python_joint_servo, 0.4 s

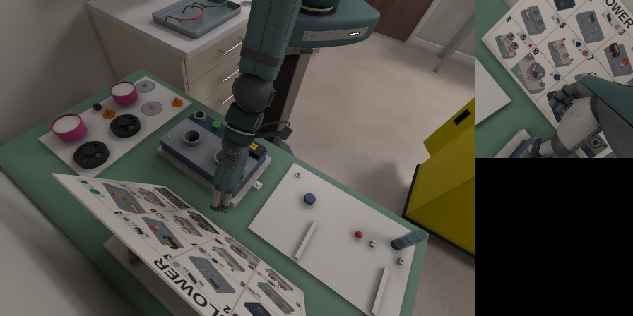R joints 41 47 111 -15 0, 489 -346 83, -1 0 -100, 76 -65 -1, 64, tips 20 6 124, 24 85 126, 7 84 125. Torso joints 738. Base. Camera 716 -421 563, -54 20 -81, 26 96 6
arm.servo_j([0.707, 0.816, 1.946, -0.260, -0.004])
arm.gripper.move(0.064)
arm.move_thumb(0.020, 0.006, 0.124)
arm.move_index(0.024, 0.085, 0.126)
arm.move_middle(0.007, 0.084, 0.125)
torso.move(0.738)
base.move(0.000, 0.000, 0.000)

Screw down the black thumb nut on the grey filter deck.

arm.servo_j([0.745, 0.818, 1.944, -0.267, -0.002])
arm.gripper.move(0.054)
arm.move_thumb(0.013, 0.016, 0.124)
base.move(0.000, 0.000, -0.001)
